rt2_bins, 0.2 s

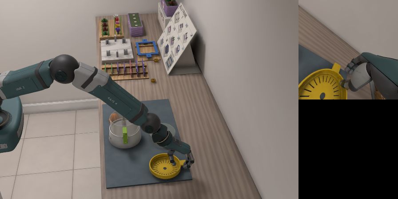R 746 -193 62, 0 0 -100, 96 -29 0, 28, tips 15 25 124, 21 68 126, 4 68 125. Base. Camera 425 -1232 1126, 16 80 -57, 98 -20 -1

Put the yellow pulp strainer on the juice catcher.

0 128 128 120 128 128 128 199 128 131 128 128 125 128 128 125 128 128 128 128
